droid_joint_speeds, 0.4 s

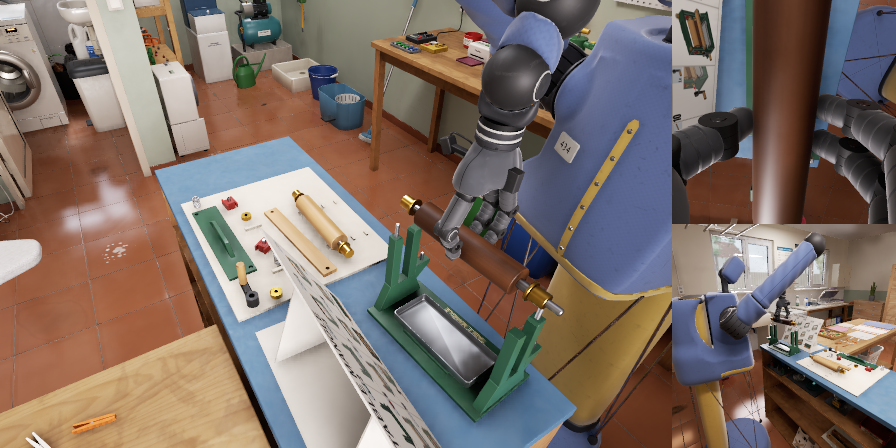R joints 133 8 -99 121 -66 34 8, 487 141 1150, 2 -1 -100, -94 -33 -1, 42, tips 0 -33 176, 15 31 178, -15 31 178. Torso joints 644. Base. Camera 830 580 1595, -21 -75 -62, -96 27 0

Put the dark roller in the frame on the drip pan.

[-0.11, -0.06, -0.06, 0.03, 0.06, -0.13, 0.05, 0.82, 0.000, 0.000, 0.000, 0.000, 0.000, 0.000, 0.000, 0.000, 0.000, 0.001, 0.000, 0.000, 0.000]
